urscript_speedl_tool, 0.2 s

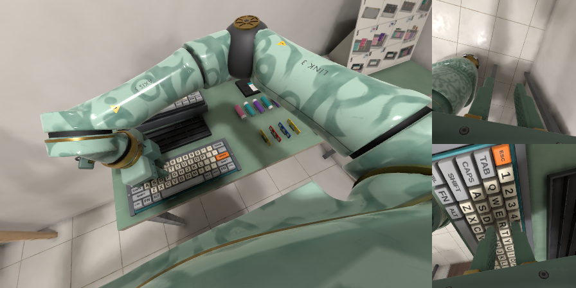R -145 387 147, 23 97 11, -41 0 91, 22. L -504 320 -44, 0 100 0, -41 0 91, 30. Base. Head -24 60. Camera 441, 0 87 50, 100 0 0

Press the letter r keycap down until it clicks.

speedl(in_tool([0.001, -0.001, 0.004, 0.04, 0.57, 0.03]), a=5) # right
rq_move(204) # right
speedl(in_tool([0.000, 0.000, 0.000, 0.00, 0.00, 0.00]), a=5) # left
rq_move(185) # left
set_base([0.000, 0.000, 0.00])
set_head([0.00, 0.00])
